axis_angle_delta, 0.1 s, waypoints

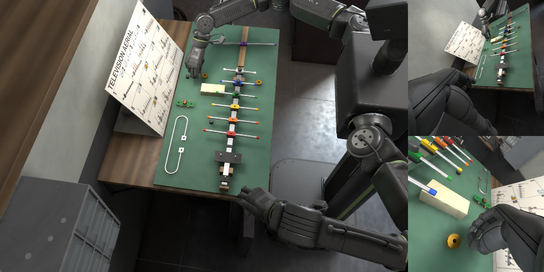R 608 -189 43, 0 0 -100, 26 96 0, 8, tips 12 30 104, 20 51 105, 5 51 105, -8 34 53, -18 33 48. L 345 418 302, 0 0 -100, -70 72 0, 81, tips 13 10 103, 18 -89 104, 3 -90 105, -11 -90 102, -24 -88 86. Base. Camera 420 700 1122, 10 -49 -87, -99 -16 -2

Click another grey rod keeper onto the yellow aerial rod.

right position: -6.1 5.5 4.7; rotation: 0.74 -0.01 0.68 0.6; gripper: 0.0; thumb: 0.1 1.3 -0.5; index: -0.1 -0.6 -0.2; middle: 0.0 -0.6 -0.2; ring: 0.0 0.0 -0.3; little: 0.0 0.0 -0.3
left position: -0.1 0.0 0.0; rotation: 0.71 -0.71 0.04 0.1
base: 0.1 0.0 0.0
